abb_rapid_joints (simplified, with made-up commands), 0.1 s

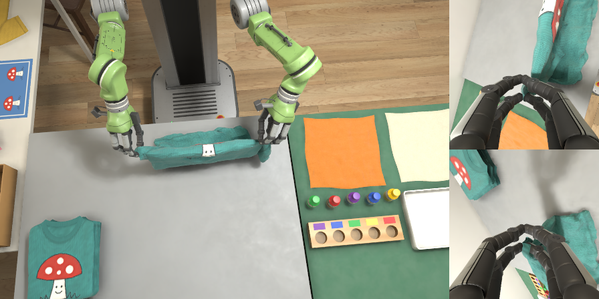R joints -5 -24 43 96 148 100 -6, 531 -166 187, 54 2 -84, -79 36 -50, 0, tips 18 -4 147, 18 5 148, -18 8 148, -18 -8 148. L joints 19 -8 30 96 67 -119 38, 533 234 188, 44 -32 -84, -89 -23 -38, 0, tips 18 1 147, 18 -8 148, -18 -8 148, -18 8 148. Torso joints 803. Base. Camera 885 71 1179, -32 3 -95, 10 99 0
T_ROB_R: MoveAbsJ [-4.9,-23.6,43.5,95.9,147.6,99.8,-5.6], v10, fine, tool0;
T_ROB_R: g_MoveTo 0.0;
T_ROB_R: Set_thumb [18.4,-3.7,146.6];
T_ROB_R: Set_index [18.4,5.2,147.8];
T_ROB_R: Set_middle [-18.4,7.8,148.4];
T_ROB_R: Set_ring [-18.4,-7.7,147.6];
T_ROB_L: MoveAbsJ [19.0,-8.2,30.1,95.6,67.0,-118.5,38.5], v10, fine, tool0;
T_ROB_L: g_MoveTo 0.0;
T_ROB_L: Set_thumb [18.4,1.1,146.5];
T_ROB_L: Set_index [18.4,-7.7,147.9];
T_ROB_L: Set_middle [-18.4,-8.0,148.1];
T_ROB_L: Set_ring [-18.4,7.7,147.9];
Set_torso [803.3];
Set_base [0.0,0.0,0.0];

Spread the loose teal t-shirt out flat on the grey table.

T_ROB_R: MoveAbsJ [-4.8,-19.1,40.6,91.0,149.1,95.7,-3.9], v200, fine, tool0;
T_ROB_R: Set_thumb [18.4,27.1,124.9];
T_ROB_R: Set_index [18.4,-40.5,111.0];
T_ROB_R: Set_middle [-18.4,-39.2,111.1];
T_ROB_R: Set_ring [-18.4,38.2,111.2];
T_ROB_L: MoveAbsJ [17.7,-4.2,26.9,91.3,62.7,-113.0,35.3], v200, fine, tool0;
T_ROB_L: Set_thumb [18.4,-30.4,123.3];
T_ROB_L: Set_index [18.4,37.5,112.0];
T_ROB_L: Set_middle [-18.4,37.8,111.5];
T_ROB_L: Set_ring [-18.4,-38.2,111.3];
